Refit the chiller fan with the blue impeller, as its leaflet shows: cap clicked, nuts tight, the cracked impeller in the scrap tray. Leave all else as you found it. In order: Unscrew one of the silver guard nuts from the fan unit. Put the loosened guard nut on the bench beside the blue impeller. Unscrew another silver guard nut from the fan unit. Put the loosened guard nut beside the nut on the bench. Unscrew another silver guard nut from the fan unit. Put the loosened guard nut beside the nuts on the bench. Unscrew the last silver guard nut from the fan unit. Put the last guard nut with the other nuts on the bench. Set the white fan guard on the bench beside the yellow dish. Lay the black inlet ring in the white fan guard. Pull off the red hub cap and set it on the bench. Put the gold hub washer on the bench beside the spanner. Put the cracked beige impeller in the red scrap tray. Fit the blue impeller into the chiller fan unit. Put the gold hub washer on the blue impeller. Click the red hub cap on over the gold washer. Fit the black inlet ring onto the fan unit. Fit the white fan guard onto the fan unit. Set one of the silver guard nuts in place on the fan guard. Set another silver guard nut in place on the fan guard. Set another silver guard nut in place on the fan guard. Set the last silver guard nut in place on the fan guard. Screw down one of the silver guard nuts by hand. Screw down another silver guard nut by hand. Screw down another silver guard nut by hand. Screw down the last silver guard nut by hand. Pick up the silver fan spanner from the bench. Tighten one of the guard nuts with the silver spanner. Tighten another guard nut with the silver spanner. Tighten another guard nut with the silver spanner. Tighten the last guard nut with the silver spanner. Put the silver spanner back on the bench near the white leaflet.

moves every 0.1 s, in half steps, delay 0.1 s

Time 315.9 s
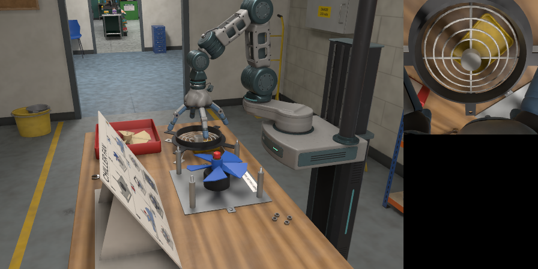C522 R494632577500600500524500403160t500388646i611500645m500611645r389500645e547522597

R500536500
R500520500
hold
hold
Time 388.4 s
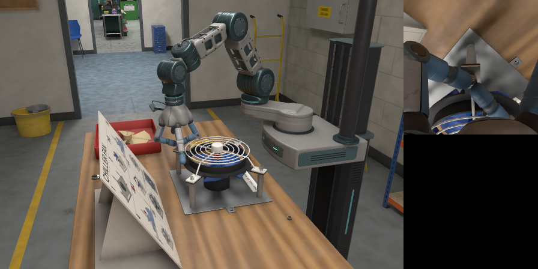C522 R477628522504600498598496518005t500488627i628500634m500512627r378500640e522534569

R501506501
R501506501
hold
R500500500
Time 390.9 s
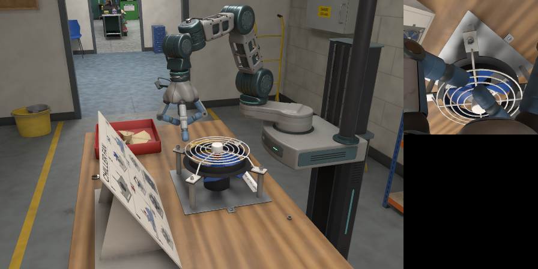C522 R484606517504600497600497509013t500484627i624500638m500516628r376500638e528528571

R601466417503522500500
R604480417501522499500
R604488417501522499500
R604496417501522499500
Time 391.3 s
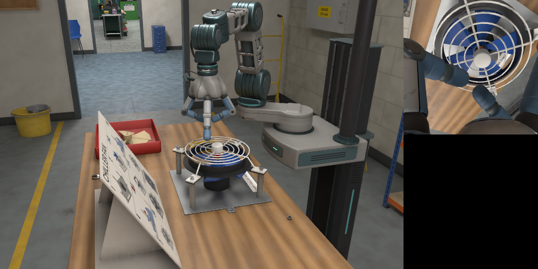C522 R508599497502600498599497490013t500484627i624500638m500516628r376500638e537525563

R604502417503522500500
R601512417501522501500
R601518417500522500500
R601526420500520500500
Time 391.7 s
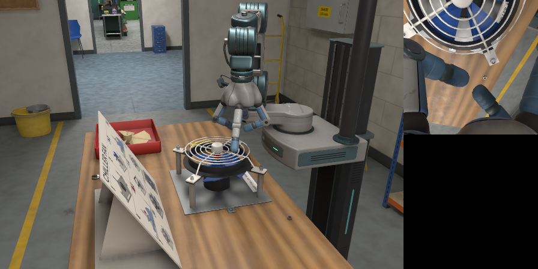C522 R530601480501600499596498473013t500484627i624500638m500516628r376500638e541526550

R600534421500520500500
R595548423500522500500e527524422
R588562427500522500500e527532422
R571584441499522501500e529536427
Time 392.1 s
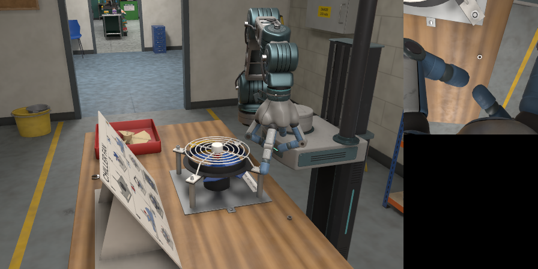C522 R551611463501600500591499458013t500484627i624500638m500516628r376500638e547531534

R553604459499522501500
R530612479499514501500
R509608492
R497590500
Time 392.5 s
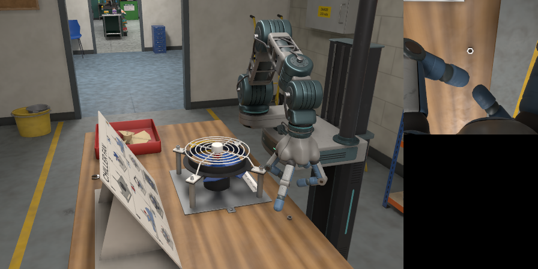C522 R559633457499600501586501449013t500484627i624500638m500516628r376500638e551538522

R496568501499500499500
R497540503
hold
R499502501
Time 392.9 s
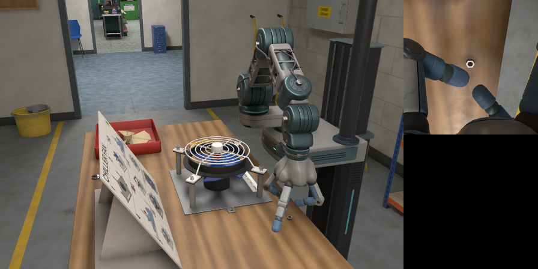C522 R558643457500600501586500449013t500484627i624500638m500516628r376500638e551542519

hold
hold
R499528499500472500500
R499554499500448500500
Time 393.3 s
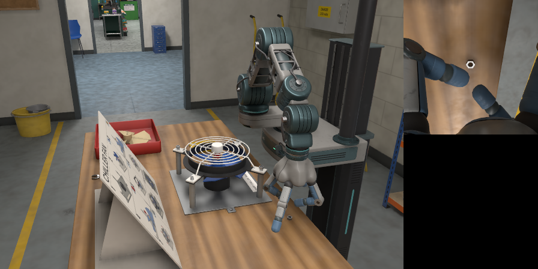C522 R558644457500600500587500451013t500484627i624500638m500516628r376500638e551542519

R499562499500460500500
R500550500497484500500
R500528503
hold
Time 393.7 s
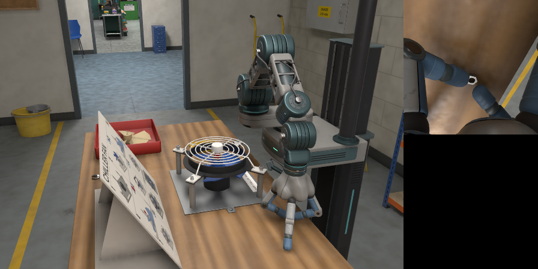C522 R558655457500600498596500473013t500484627i626500637m500516628r373500635e552546515

hold
Rr504500504
Rr505500505
Rt500505500m500495500r504500504
R499504499504500499500r503500503
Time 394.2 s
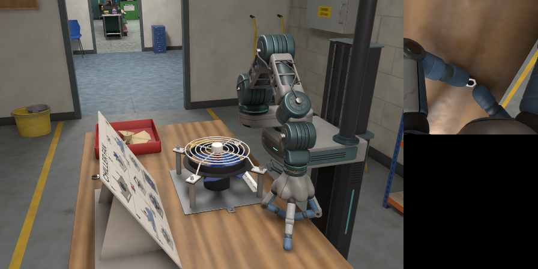C522 R558655457500600498596500472012t500485627i626500636m500516628r373500635e552546515

Rt500505500m500495500r503500503
Rt500500499m500499500
Rt500501498i497500503m500497497r504500504
Ri495500505m500497496r506500505
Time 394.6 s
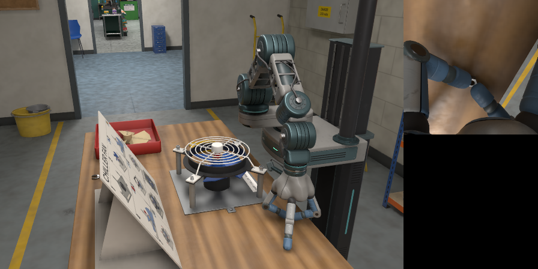C522 R558655457500600498596500472006t500488627i626500636m500513628r373500635e552546515

Rt500502499i494500506m500496497r507500506
Ri493500506m500498499
hold
R499506501t500502499i493500506m500497498
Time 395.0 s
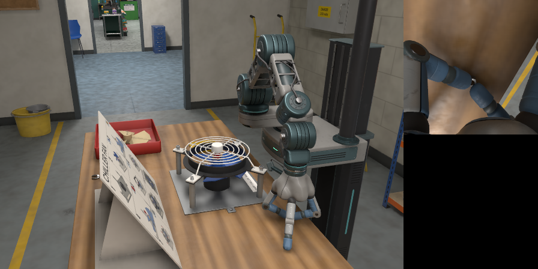C522 R558655457500600498596500472005t500488627i625500637m500512627r374500635e552546515

Rt500503498
Rm500496497
R499500501
R499496501t500504497m500495496
R499496501
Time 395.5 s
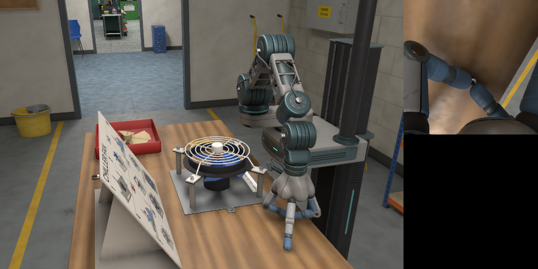C522 R558655457500600498596500472005t500488627i623500639m500512627r374500636e552546515

Ri493500506m500493495r507500506
hold
R497500500t500505496i493500505m500492493
Ri493500505r507500506
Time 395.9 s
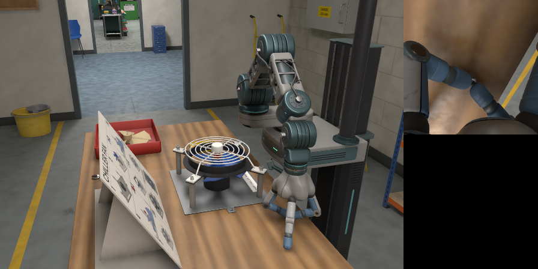C522 R558654457500600499596500472005t500488627i621500641m500512628r376500638e552546515

Ri506500495r498500498
Ri504500496
hold
Ri503500497
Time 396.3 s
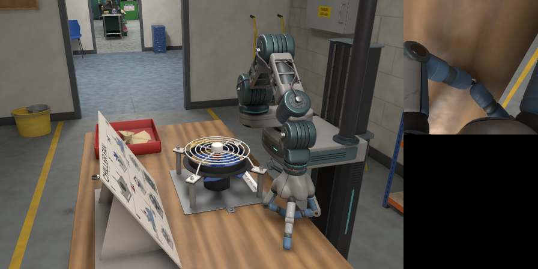C522 R558654457500600499596500472005t500488627i625500637m500512628r374500636e552546515

Ri499500501m500494495r501500501
Ri497500503r503500503
hold
hold
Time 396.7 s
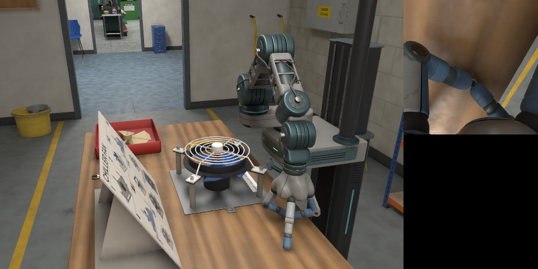C522 R558654457500600499596500472004t500489626i624500638m500513629r375500637e551546515

hold
hold
R500478500e497496511
R500452500
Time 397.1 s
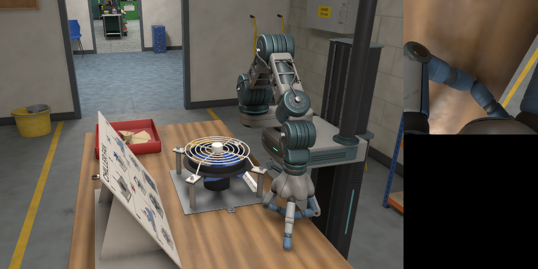C522 R558652457500600499596500472004t500490625i623500639m500513630r376500638e551546516

R499420501i501500499r499500499
R500398500
R497380500500496500500
R491374503503492500500t500502499
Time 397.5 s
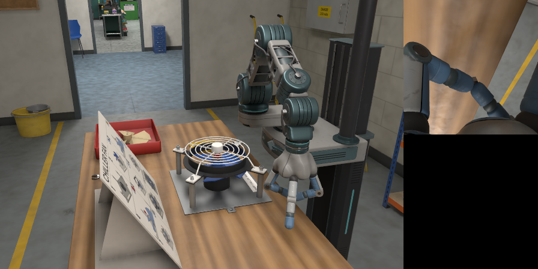C522 R558632457500600499596499473003t500491624i624500638m500513630r375500637e550537523

R462384510503486500500
R432402514503478500500
R402424521504474499500
R387442525504474499500
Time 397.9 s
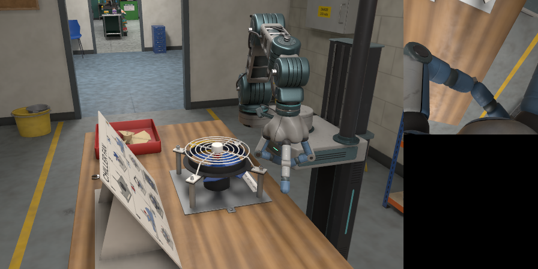C522 R548612459500600500599500485003t500491624i624500638m500513630r375500637e547533529

R378462525503476497500
R374476526501476499500
R373490527501476499500e450516507
R374500526501476499500e449522505
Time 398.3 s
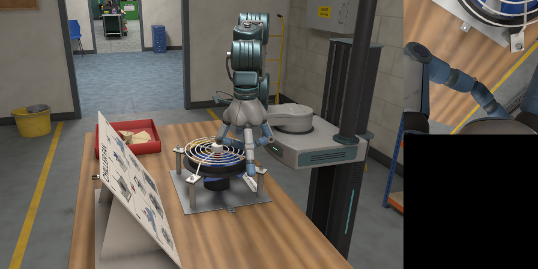C522 R519605465502600502600498506003t500491624i624500638m500513630r375500637e535533533

R374516526503476500500
R381532525501476501500
R408552518500476500500
R436566515500478500500
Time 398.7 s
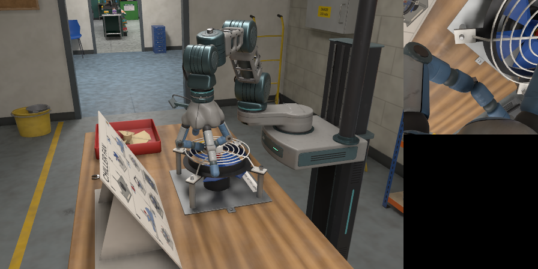C522 R494611470503600504597496524003t500491624i624500638m500513630r375500637e525539532

R467566507500484500500
R492556500
R501532499
hold
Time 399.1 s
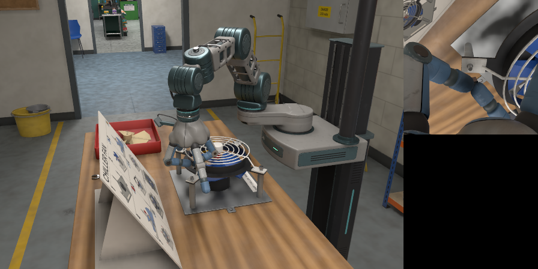C522 R490623471503600504595496531003t500491624i624500638m500513630r375500637e522543531

hold
hold
hold
R499516499
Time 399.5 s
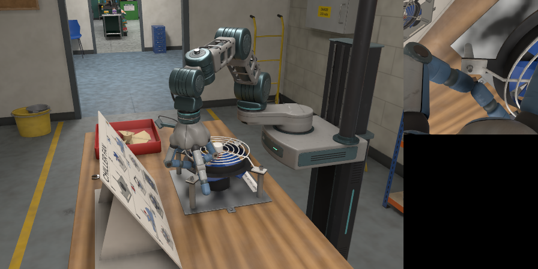C522 R490623471503600504595496531003t500491624i624500638m500513630r375500637e522543531

R499528499
R497522500501500501500
hold
hold
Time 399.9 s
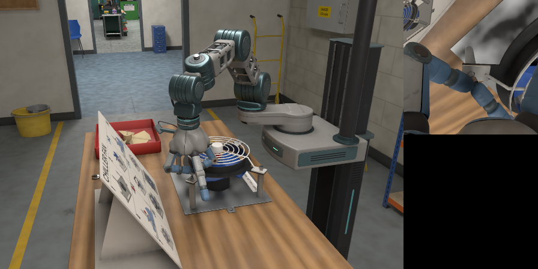C522 R490627471502600505595496531003t500491624i624500638m500513630r375500637e522544530

hold
R500500500
R500502500
R500504500499500499500
R500506500
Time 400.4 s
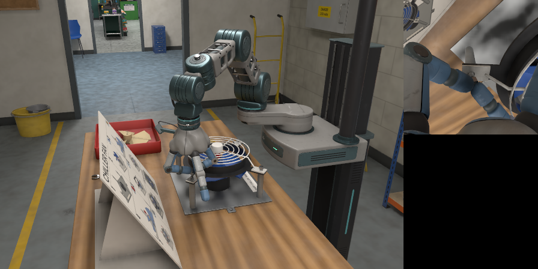C522 R490627471502600504595496531003t500491624i624500638m500513630r375500637e521544530

R500508500
R500508500
R500498500
hold
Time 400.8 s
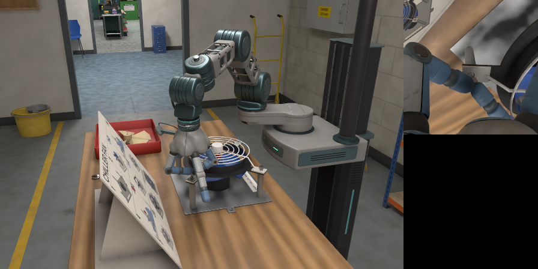C522 R490627471503600504595496531003t500492623i624500638m500513630r375500637e521544530

R500496500
hold
hold
hold
R500476500501500499500
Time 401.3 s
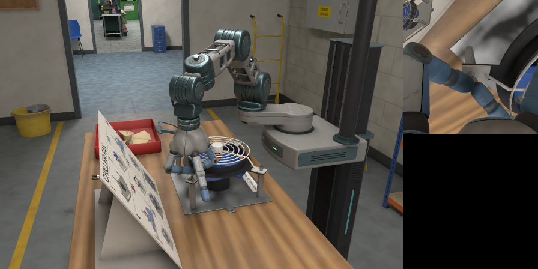C522 R490627471503600504595496531003t500492623i624500638m500513630r375500637e521544530

R501452499
R511426497500508500500
R528412495500518503500
R564422488500528503500
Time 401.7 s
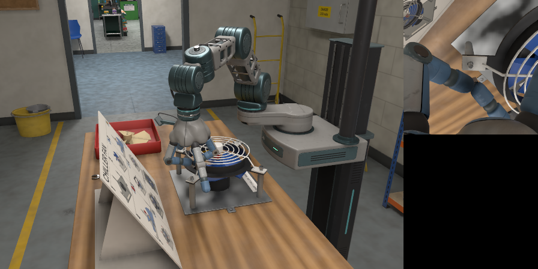C522 R491615471503600504596496527003t500492623i624500638m500513630r375500637e524539531

R598444479500534503500
R616468475501536501500
R623484474500536500500
R625500475500536500500
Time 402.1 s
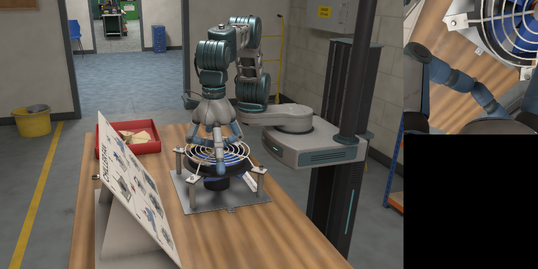C522 R509605467502600503600498506003t500492623i624500638m500513630r375500637e532534533

R623510477499536501500
R622522475499534501500
R619534475500534500500
R610552478500536500500
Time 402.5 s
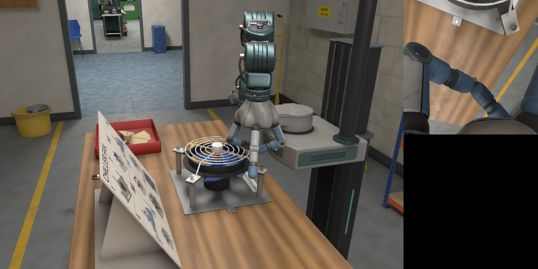C522 R535607462501600502598500479003t500492623i624500638m500513630r375500637e542531532

R599568481497536500500
R571590486497532500500e524524470
R541608493497526500500
R516618499499516499500
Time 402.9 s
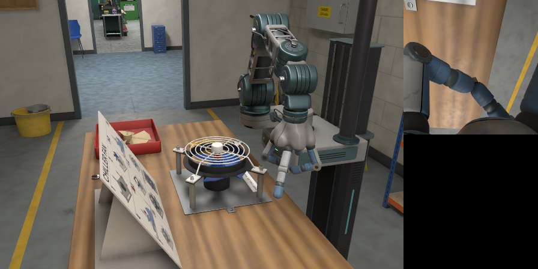C522 R556621457500600501589500455003t500492623i624500638m500513630r375500637e550534525

R503614500
R497600500
R497580500
R496556501
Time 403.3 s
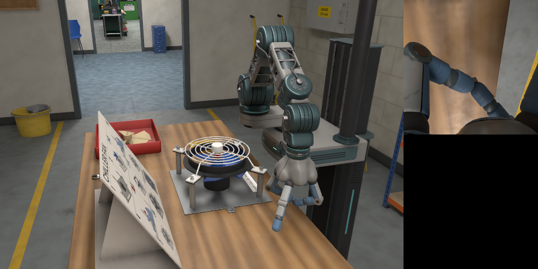C522 R559647457500600501586500449003t500492623i624500638m500513630r375500637e552543516

R497536500
R499518501
R499506501
hold
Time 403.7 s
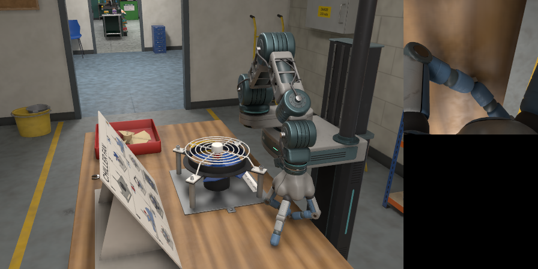C522 R558654457501600500586500449003t500492623i624500638m500513630r375500636e552545514

Rm500494494
hold
R500500500t500501500m500497497
Rt500499500m500500499
Rt500498500m500502500
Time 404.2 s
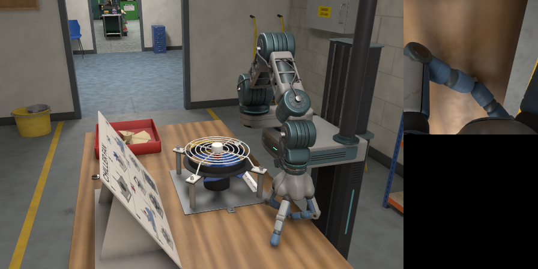C522 R558654457500600500586500449003t500492623i624500638m500514630r375500636e552545514

Rt500495500m500505500
hold
hold
hold
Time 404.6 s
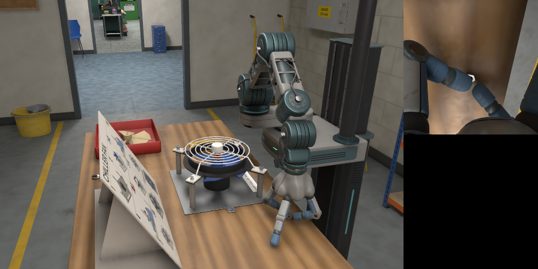C522 R558654457500600500586500449010t500488623i624500638m500517630r375500636e552545514

hold
R500490500
R500470500
R499456499t500499501m500500499
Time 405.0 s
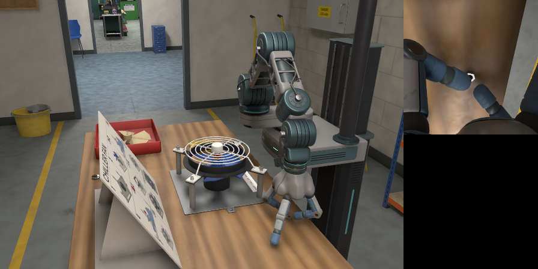C522 R558651457501600500586500449013t500487623i624500638m500519630r375500637e551543515

R499454499t500498502m500499498r501500501
R500466500t500498503
R500484500t500498503m500498498
hold
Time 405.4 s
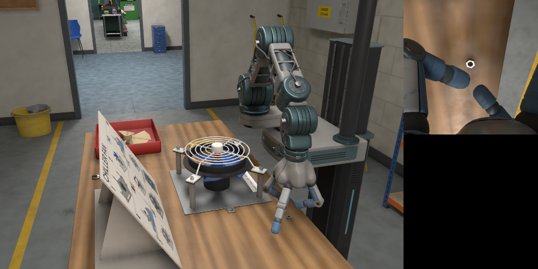C522 R558644457501600500586500449014t500485626i624500638m500518628r376500637e551540518

Rt500499501m500499499
hold
R500504500
R500528503
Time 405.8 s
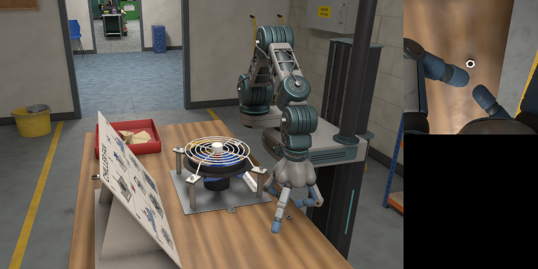C522 R558644457501600500586500449014t500484627i624500638m500517628r376500637e551540518

R499552504500502503500
R499556504
R500546503
R500526500
